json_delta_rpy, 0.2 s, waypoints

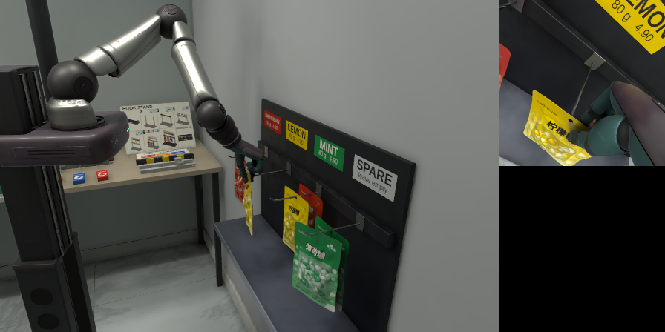R 509 37 1101, -1 1 -100, 96 28 0, 0, tips 18 38 126, 16 54 126, 7 44 70, -10 41 62, -21 40 57. Camera 438 -947 1522, 7 93 -36, 100 -8 0

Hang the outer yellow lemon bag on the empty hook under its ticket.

{"arm": {"position": {"x": 11.1, "y": 4.3, "z": -7.1}, "rotation": {"roll": 0.0, "pitch": -0.1, "yaw": 0.0}, "grip": 0.01, "thumb": {"thumb_x": -2.1, "thumb_y": 6.2, "thumb_z": -2.1}, "index": {"index_x": 1.3, "index_y": -6.6, "index_z": -2.2}, "middle": {"middle_x": 0.0, "middle_y": -0.1, "middle_z": 0.6}, "ring": {"ring_x": -0.1, "ring_y": 0.0, "ring_z": 1.1}, "little": {"little_x": 0.3, "little_y": 0.1, "little_z": 0.0}}}
